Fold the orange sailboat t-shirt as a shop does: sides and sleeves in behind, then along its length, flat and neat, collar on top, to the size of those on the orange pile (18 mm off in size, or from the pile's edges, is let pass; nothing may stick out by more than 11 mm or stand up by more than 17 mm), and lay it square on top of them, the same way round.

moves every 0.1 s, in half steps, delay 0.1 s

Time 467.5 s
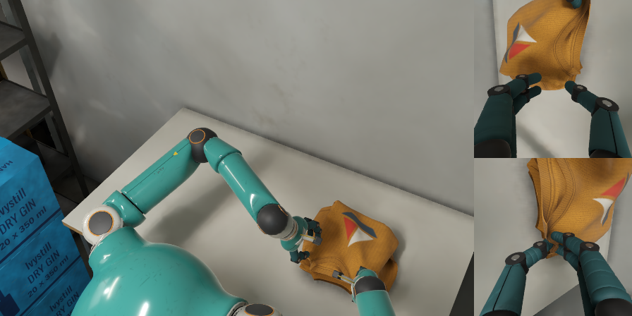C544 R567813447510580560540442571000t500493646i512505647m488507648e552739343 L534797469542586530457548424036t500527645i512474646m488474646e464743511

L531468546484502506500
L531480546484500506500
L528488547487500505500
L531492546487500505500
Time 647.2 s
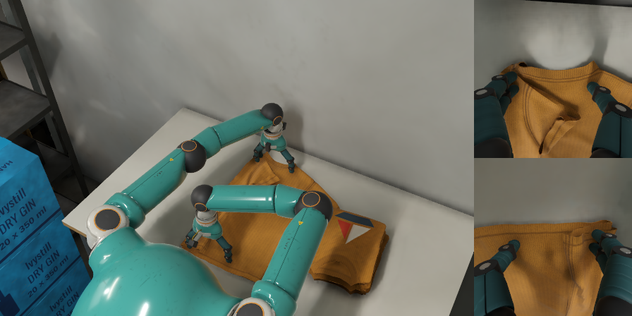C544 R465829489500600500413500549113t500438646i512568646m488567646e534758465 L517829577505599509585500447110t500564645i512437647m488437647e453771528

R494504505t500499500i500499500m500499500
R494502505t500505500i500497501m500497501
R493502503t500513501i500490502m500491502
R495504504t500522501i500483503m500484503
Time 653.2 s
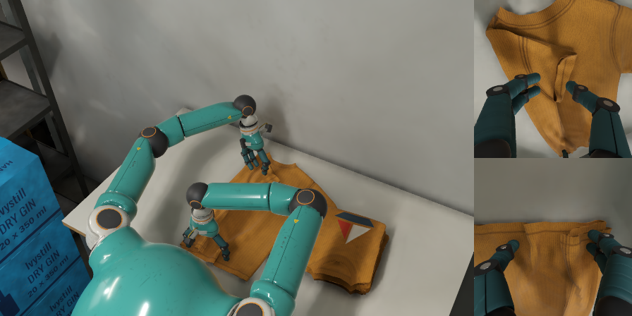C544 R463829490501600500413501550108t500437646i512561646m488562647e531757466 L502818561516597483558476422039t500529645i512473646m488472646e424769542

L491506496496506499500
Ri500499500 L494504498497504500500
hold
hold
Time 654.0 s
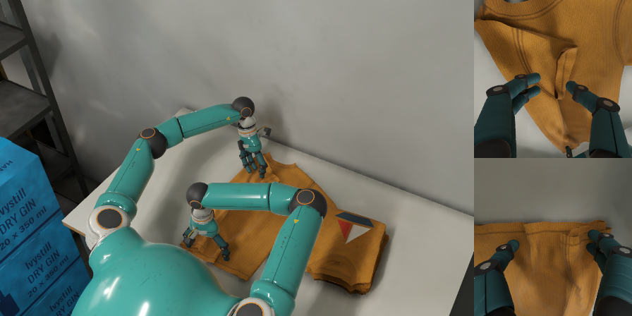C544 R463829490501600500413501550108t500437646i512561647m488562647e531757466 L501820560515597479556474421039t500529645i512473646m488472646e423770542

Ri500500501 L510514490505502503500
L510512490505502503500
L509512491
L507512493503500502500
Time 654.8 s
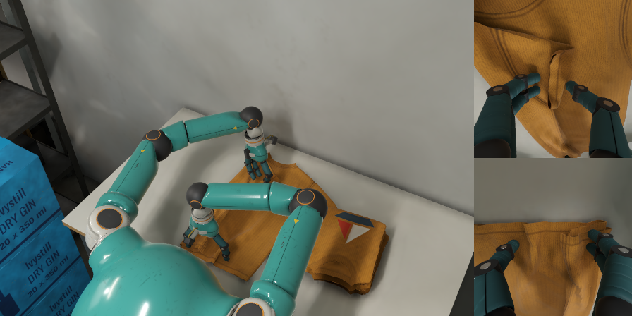C544 R463829490501600500413501550108t500437646i512562647m488562647e531757466 L504826556510598485555482419039t500529645i512473646m488472646e426771541

L507502490502500501500
L507500490
L508500489
L506500487
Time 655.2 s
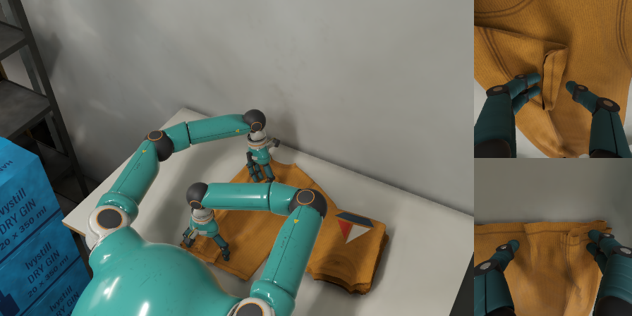C544 R463829490501600500413501550108t500437646i512562646m488562647e531757466 L506826553510599486555483418039t500529645i512473646m488472646e428771541

Rm500498500 L508498486
Ri500500501 L509498487
L509496487
L509496487
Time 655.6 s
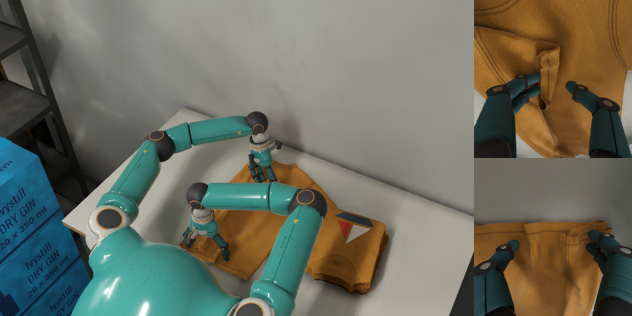C544 R463829490501600500413501550108t500437646i512562646m488562646e531757466 L507826551510599486555483419039t500529645i512473646m488472646e429771541

L510496485
L510496485
L510498485
Rm500499501 L510500485
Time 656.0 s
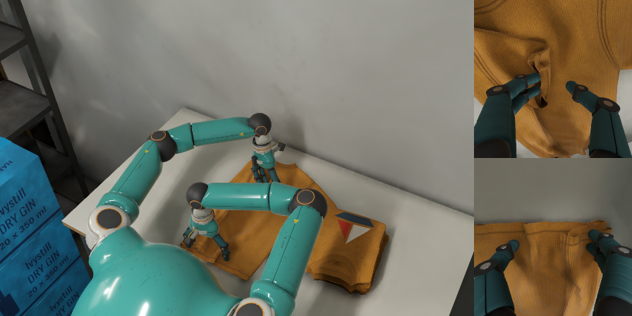C544 R463829490501600500413501550108t500437646i512562647m488561646e531757466 L510825547510599486555483418039t500529645i512473646m488472646e431771540

L510502485
L510502485
L510502485
Rm500499500 L510502485
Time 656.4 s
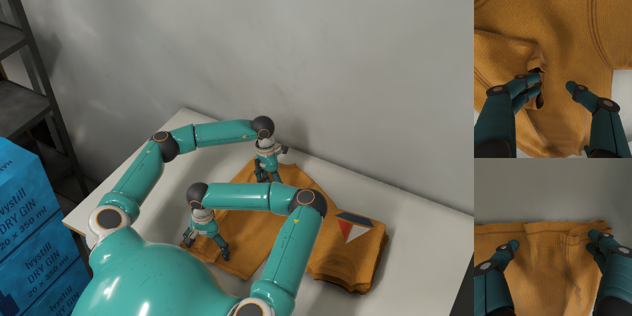C544 R463829490501600500413501550108t500437646i512562647m488562647e531757466 L512825544510599486555483419039t500529645i512473646m488472646e432771540

L510502485
L509502484
Ri500500499 L509500484
L510500485
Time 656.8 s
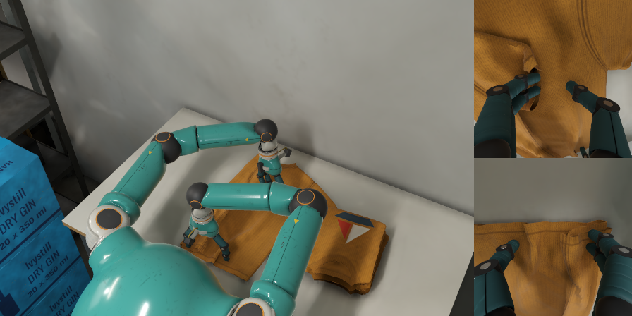C544 R463829490501600500413501550108t500437646i512562647m488562647e531757466 L514825540510599486555483418039t500529645i512473646m488472646e434771539

L509500487
L508500489
L507496490
L507492490
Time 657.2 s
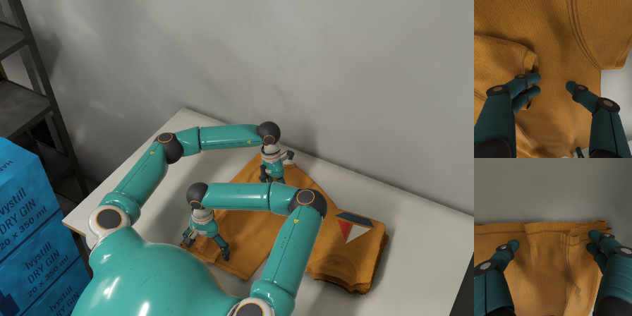C544 R463829490501600500413501550108t500437646i512562646m488562647e531757466 L516825538510599486555483418039t500529645i512473646m488472646e436771538

Ri500500501 L506486492
Rm500499500 L505484493
L503488495
L502492497
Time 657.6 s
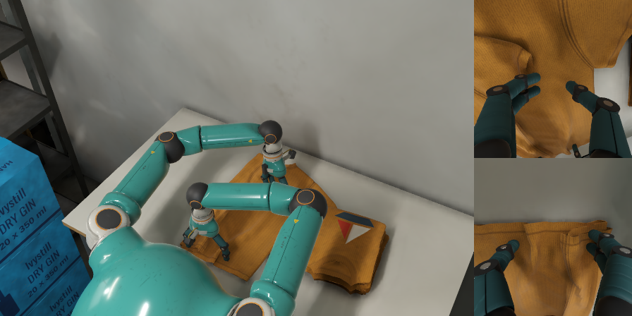C544 R463829490501600500413501550108t500437646i512562647m488562647e531757466 L517822536510599486555483418039t500529645i512473646m488472646e437770538

Rm500500501
hold
hold
hold
R500500500t500508500i500492500m500493500 L503498500t500497500i500502500m500502500
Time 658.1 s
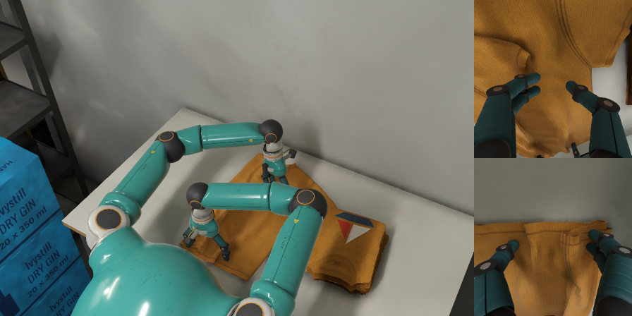C544 R463829490501600500413501550108t500437646i512562647m488562647e531757466 L517822536510599486555483418039t500529645i512473646m488472646e437770538

R500498500t500512500i500488500m500490500 L504494501501498498500t500488497i500509498m500509498
R500494500i500488500m500490500 L506488499t500497500i500502500m500502500
R500490500t500507500i500488500m500489500 L507486500504498498500t500487496i500510498m500510498
R500488500500500500500t500504500i500488500m500489500 L510484500504498498500t500503501i500498501m500499501
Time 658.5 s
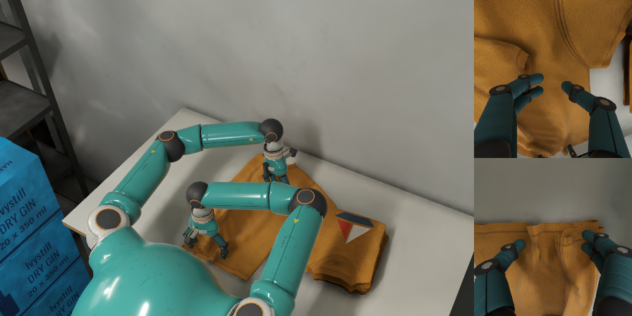C544 R463827490502600499413502549085t500448646i512550647m488551647e531757466 L518819536511599487556483419026t500521644i512478646m488478646e437768537

R500486500t500504500i500488500m500489500 L513482499505496496500i500498501
R501482498499500502500t500506500i500488500m500489500 L518478498505496496500
R501482498t500508500i500488500m500489500 L521478498505496496500t500503501
R504482498t500509500i500488500m500488500 L524480497505496496500
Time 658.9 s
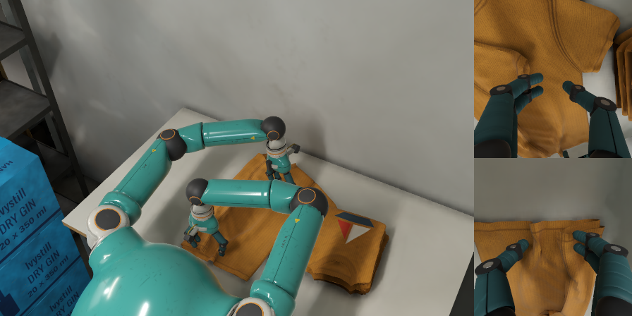C544 R463824490501600499413501550068t500453646i512537647m488540647e532756466 L521816536513599491558485420030t500524645i512477646m488477646e439767537

R504484498502500501500t500509500i500489500m500488500 L526482498508496496500
R509484494502502501500t500511500i500495500m500493500 L530484496508496496500
R514484490500504500500t500512500i500496500m500494500 L532484496507496497500
R520482485500504500500i500499500m500498500 L536484494507496497500
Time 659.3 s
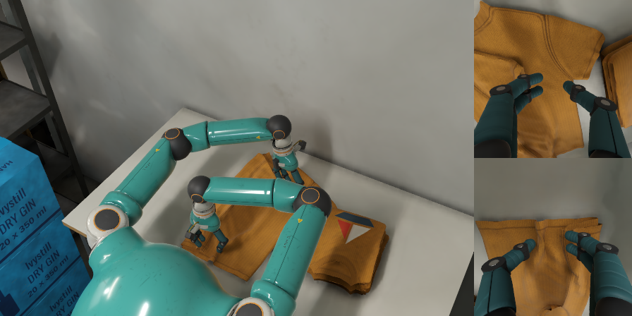C544 R465820489500600500414500551042t500467646i512526647m488527647e534753464 L528811535516599497560487421031t500525645i512477646m488477646e444764533

R525482481500504500500t500507498i500492498m500491498 L539484493507496497500
R529486479500504500500t500504500i500499500m500498500 L542486493507496497500
R532488479500504500500t500508498i500495499m500494498 L542490493508494496500
R533488477500504500500t500516495i500490497m500489496e533484474 L541490494508494496500
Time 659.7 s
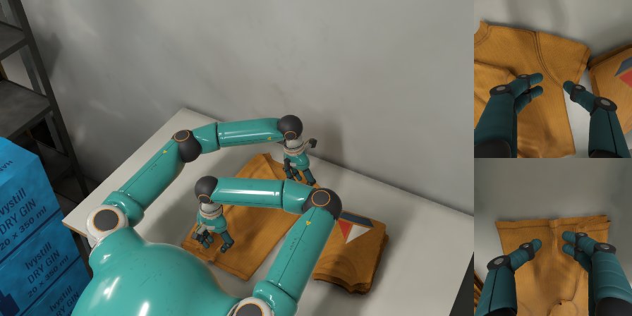C544 R470817485500600500415500553031t500474645i512522646m488522646e539752461 L536809534518598502562490422031t500525645i512477646m488477646e450762530

R531490478498504499500t500500501i500502500m500502500 L538492495507496497500
R529494479498504499500t500495502 L536494494507496497500
R528500481i500507502 L532500496507496497500
R527500482500504500500 L530500496504496498500
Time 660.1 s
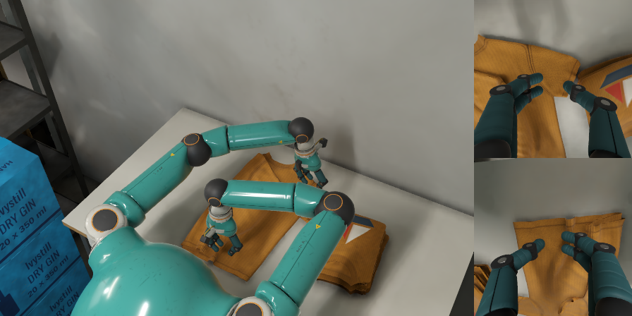C544 R477816480501600500417501555028t500477645i512522646m488522646e546749456 L544807533520598507565493424031t500525645i512477646m488477646e458760523

R525500481500504500500 L528502495504496498500
R527502482500504500500t500499500 L528504495504496498500
R526506484 L527506497504496498500
R526508484500504500500 L525508496501496498500
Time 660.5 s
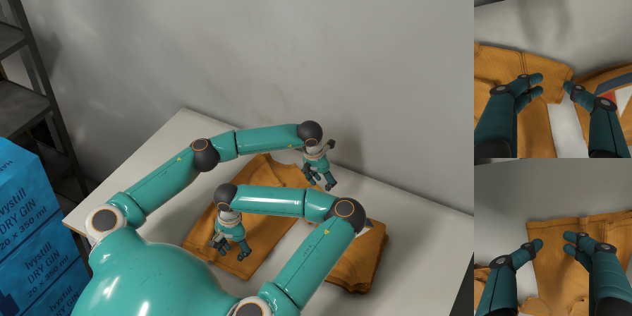C544 R483816476500600500418500558032t500475645i512524646m488524646e553750450 L551808532521597511567494426031t500525645i512477646m488477646e465760516

R526508484 L522510496501496498500
R523508485500504500500 L520510497503496500500
R519508487 L517510497504498498500
R518510488 L514510498
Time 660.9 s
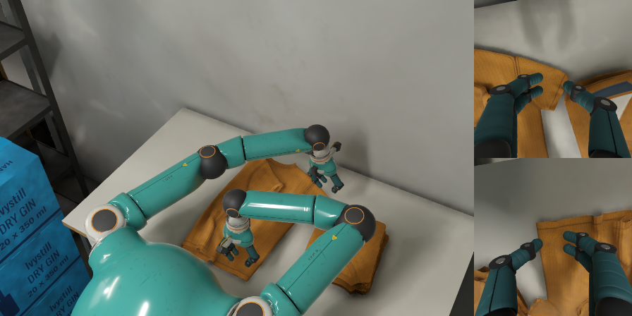C544 R488818472500600500420500560032t500475645i512524646m488524646e557751446 L556810531522597513569494428031t500525645i512477646m488477646e469761511

R516510492498502499500 L511510498501498498500
R512506494 L510508500
R508504496500502500500 L506506499
L503502500502498501500
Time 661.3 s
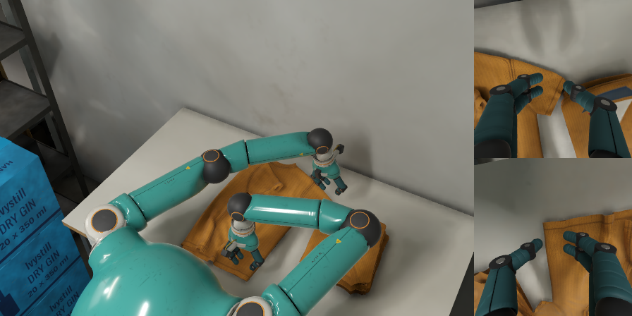C544 R491819471501600499421501561032t500475645i512524646m488524646e559752444 L558812531522597514570494428031t500525645i512477646m488477646e471762509

R501502498
L500500500500500500500
hold
hold
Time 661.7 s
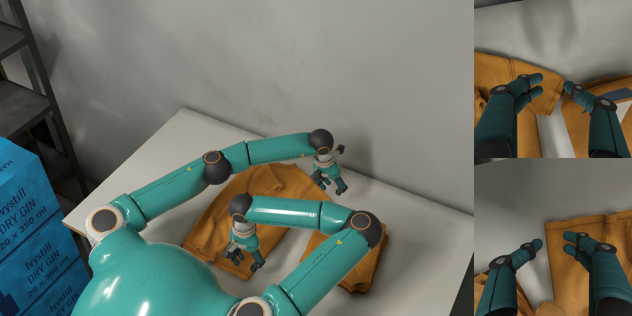C544 R491820471500600500421500561032t500475645i512524646m488524646e560752443 L558812531522597514570495429031t500525645i512477646m488477646e472762508

L500504500
R500504500 L500510500502498501500
R502508501 L498516499
R503510500 L498520499500498503500
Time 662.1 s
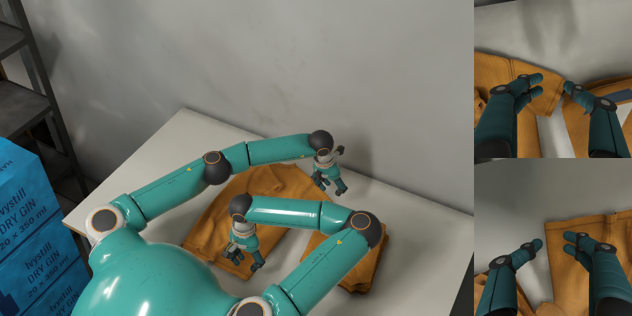C544 R491821471500600500421501561032t500475645i512524646m488524646e560753443 L558814531521597515571495429031t500525645i512477646m488477646e472763508

R501510498500498500500 L500522500501496506500
R501512498 L500524497
R501512498 L498524499502496504500
R500512500 L496524502504496505500
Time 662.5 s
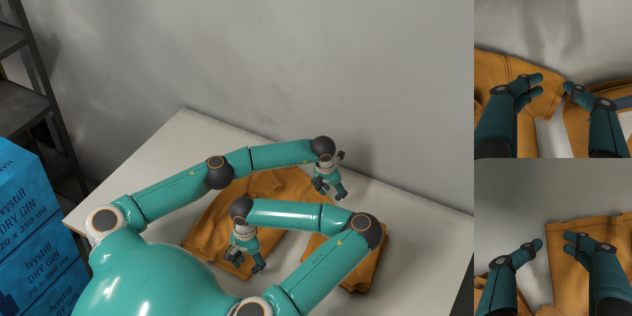C544 R492823470500600499420501560032t500475645i512524646m488524646e560754443 L557818531518597516572498431031t500525645i512477646m488477646e473765505

R500512500 L500522497504496505500
R501512498e503500500 L501520498502496504500
R501512498502498501500 L500520500502498504500
R500510500 L500518500502498504500
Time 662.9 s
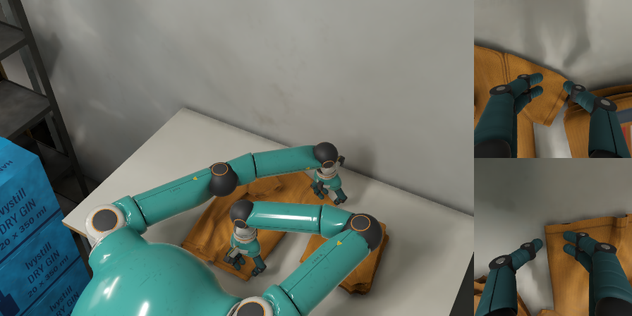C544 R492825470500600500420500560032t500475645i512524646m488524646e560755444 L557823531514597518574502433031t500525645i512477646m488477646e476767501

R500510500 L500516500502498504500
R500510500 L500514497
R500510500 L500514500
R499510502 L499514502
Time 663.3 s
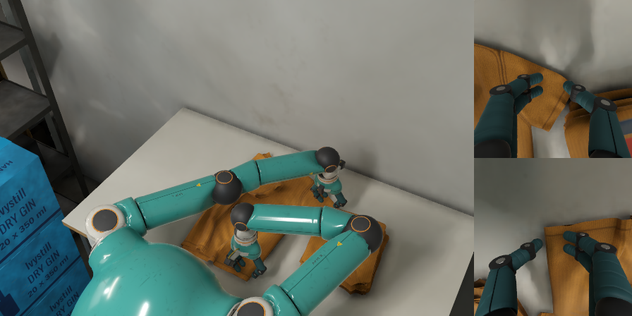C544 R492828470500600500420500560032t500475645i512524646m488524646e560756444 L557827531512597520575504434031t500525645i512477646m488477646e479770496

R500510500 L501512498502500501500e508508481
R500508500 L500510500e511508474
R500504500 L500508497
R500504500
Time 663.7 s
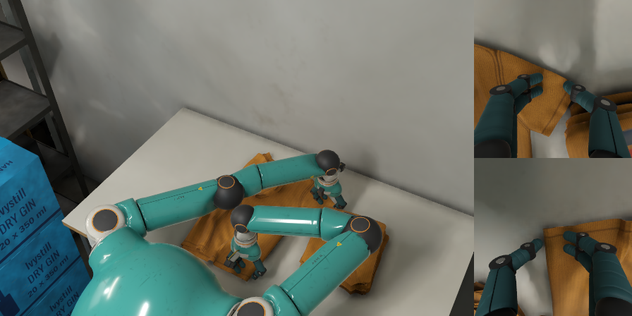C544 R492829470500600500420500560032t500475645i512524646m488524646e560758444 L557829531512597520575505434031t500525645i512476646m488476646e480771493

hold
L500504500
Ri500501501
Rm500501501
Rt500504500i500497501m500497501 Lt500497500i500504500m500503500
Rt500505500i500496500m500496500 Lt500496500i500505500m500504500
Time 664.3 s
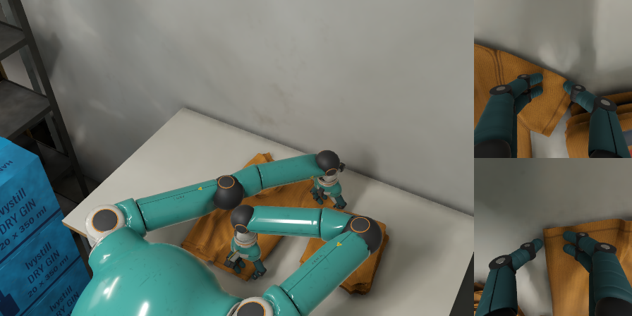C544 R492829471500600501420499560030t500476645i512523646m488523646e561758444 L557829531512597520575505434030t500524645i512477647m488477646e480771493

Ri500495500m500495500 Lt500496500
Rt500505500i500495500m500495500 Lt500496500i500505500m500504500
Rt500505500i500495500m500496500 Lt500496500i500505500m500504500
Rt500505500i500496500m500496500 Lt500496500i500505500
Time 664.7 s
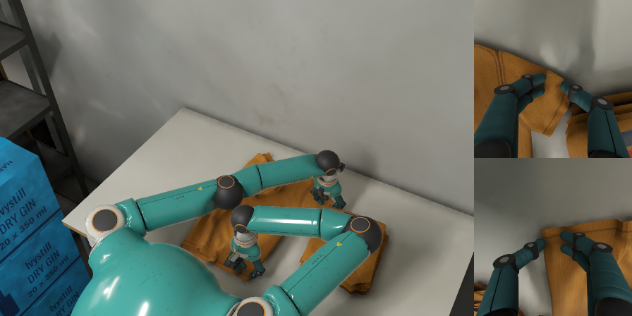C544 R492829471500600501420499560020t500481645i512518646m488519646e561758444 L557829531512597520575505434022t500520645i512482647m488480646e480771493

Rt500505500i500496500m500496500 Lt500496500i500505500m500504500
Rt500505500i500496500m500496500 Lt500496500i500505500
Rt500505500i500496500m500496500 Lt500496500i500505500m500504500
Rt500505500i500496500m500496500 Lt500496500i500505500
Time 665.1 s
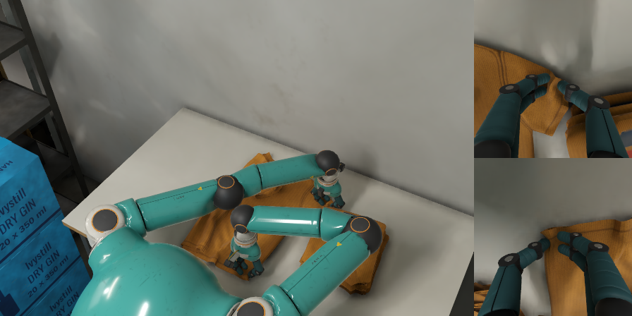C544 R492829471500600501420499560010t500487645i512514646m488514646e561758444 L557829531512597521575505434012t500515645i512488647m488483646e480771493

Rt500505500i500496500m500496500 Lt500496501i500505500m500504501
Rt500505500i500496500m500496500 Lt500496501i500505500
Rt500505500i500496500m500496500 Lt500495500i500505500m500504500
Rt500505500i500495500m500495500 Lt500494500i500506500m500505500
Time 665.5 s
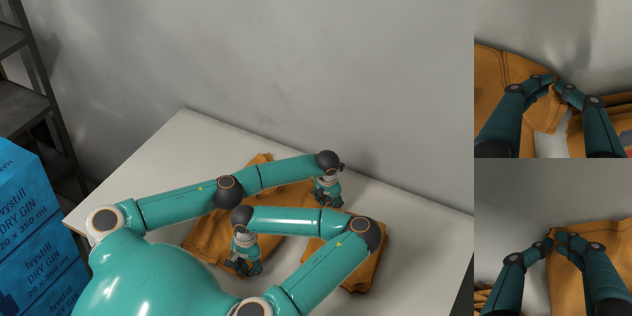C544 R492829471500600501420499560001t500492646i512511646m488511646e561758444 L557829531511597521575505434004t500511646i512493647m488486647e480771493

Rt500506500i500495500m500495500 Lt500494500i500506500m500505500
Ri500495500m500495500 Lt500493499m500505500
Rt500502499i500499500m500494500 Lt500497499m500505500
Ri500499499m500493499 Li500505498m500506500
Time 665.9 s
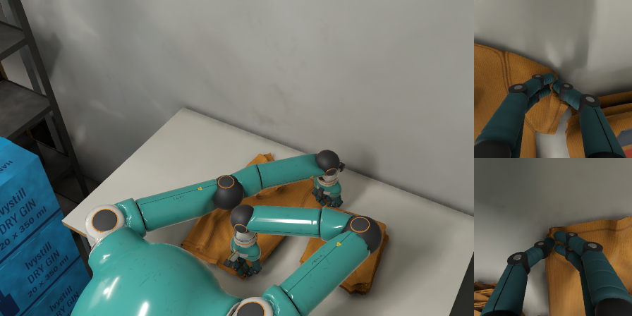C544 R492829471500600501420499560000t500494647i512510648m488509648e561758444 L557829531512597521575505434000t500508647i512494649m488490647e480771493

Rt500509496i500493497m500494497 Lm500506500
Rt500521489i500485493m500486493 Lm500506500
Rt500530481i500477488m500479488 Lt500490496i500509496m500505498
Rt500532479i500474487m500476487 Lt500479489i500518491m500513493
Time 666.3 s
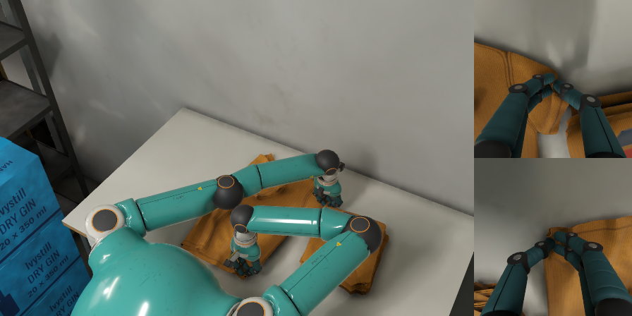C544 R492829471500600501420499560000t500496646i512509647m488507647e561758444 L557829531511597521575505434000t500509647i512495649m488494647e480771493

Rt500530479 Lt500470481i500526485m500520488
Ri500475487 L501506498t500467478i500529483m500522487
Lm500521488
Lt500468479
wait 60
L500504500e499504509
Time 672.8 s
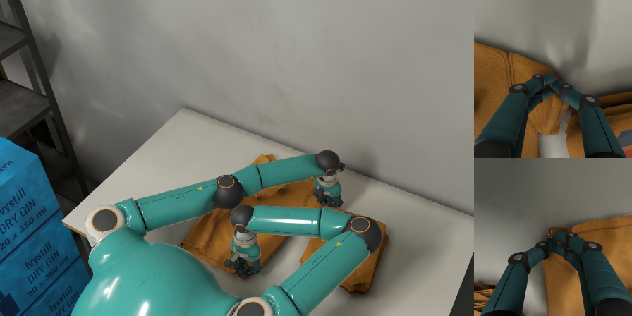C544 R492829471500600501420500560000t500497645i512509647m488507647e560758444 L557829531512597520575505434000t500507646i512495648m488495646e480771493

R503502500 L502502501e490500517
R504500498 L502498501500498497500e489498529
R504496498498498499500 L502494501
R504494498 L502490501501498496500
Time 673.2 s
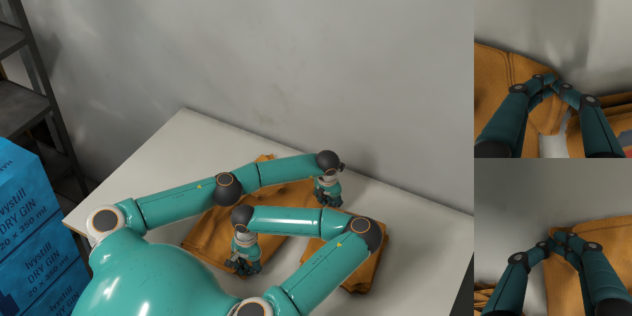C544 R492829470500600500420500560000t500497645i512509647m488507647e561758444 L557829531512597521575505434000t500507646i512495648m488495646e478771497

R504492498t500529480 L502486501501500496500
R505488496500498500500 L500484503499498494500
R507488497 L502482501499498494500
R507488497500496503500 L499480504501498496500
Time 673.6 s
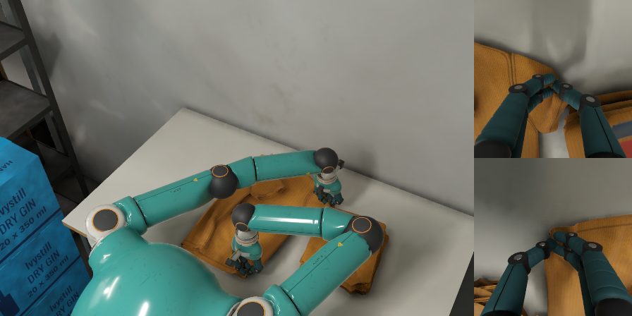C544 R493827470500600500419500559000t500498645i512509647m488506646e561756443 L557826531515597521576502435000t500507646i512495648m488495646e476770502

R508488496502496504500 L499478504501498496500
R509488494504496505500 L498478506499498494500
R510488497504496505500 L497476508499498494500
R510488497502496504500 L494474508501498496500
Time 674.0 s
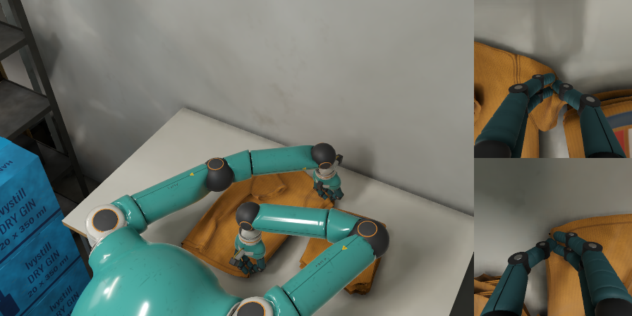C544 R495824469497600502417497556000t500498645i512509647m488506646e565755438 L557821532519596521577499436000t500507646i512495648m488495646e472767508

R510486497502498504500 L494474508501498496500
R508488496500498503500 L497482505501498496500
R507494497500498503500 L498488503500498497500
L499494502
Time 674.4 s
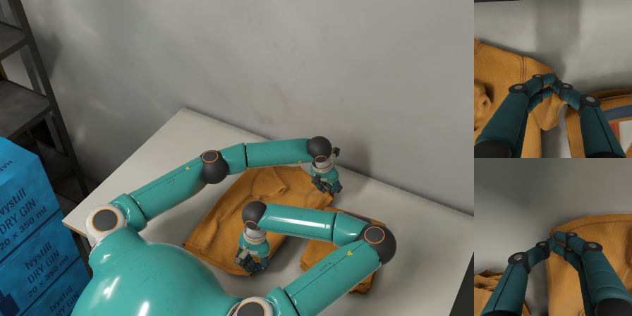C544 R497822468495600503416494554000t500498645i512509647m488506646e566754435 L556816534521595522578497437000t500507646i512495648m488495646e470765511

hold
R500498500 L500500500
hold
R500500500
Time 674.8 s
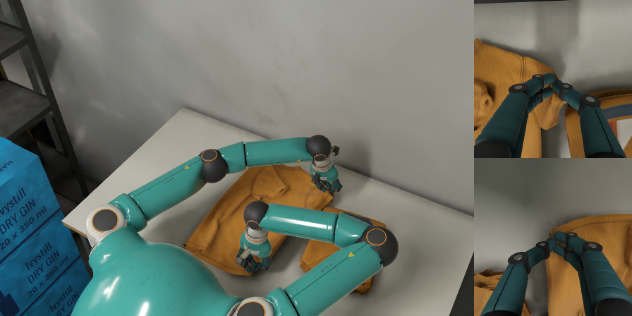C544 R497821468494600503416493554000t500498645i512509647m488506646e567754433 L556815534522595522578497438000t500507646i512495648m488495646e469764512

L500500500
R498500499 L498496503
R497496500 L495492504500498497500
R496494502500498497500 L491488506
R493494503 L487486508501498496500
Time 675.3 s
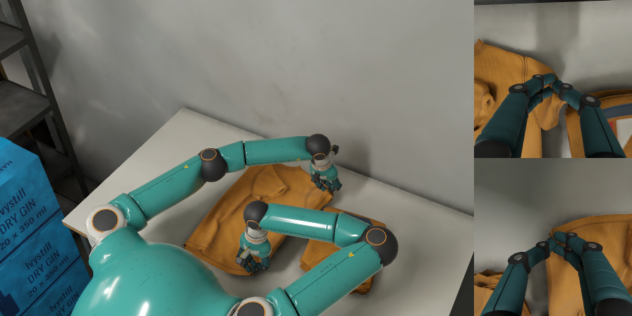C544 R497821468494600503416494554000t500498645i512509647m488506646e566754434 L555814534522595522579496438000t500507646i512495648m488495646e467764514

R492492504 L485480511499496494500
R492490504 L482478512499496494500
R489490505498498499500 L478478514499496494500
R487490505500498497500 L474478516499496494500
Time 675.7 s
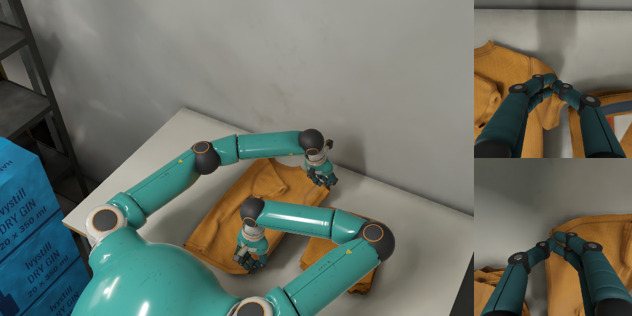C544 R495819469495600503416495553000t500498645i512509647m488506646e565753436 L552810536525594522580493440000t500507646i512495648m488495646e463762519

R488492506500498497500 L473480518500494493500
R488494506 L473482518500494493500
R487494505498498496500 L470486518497494493500
R485494507498498496500 L469488520496496492500
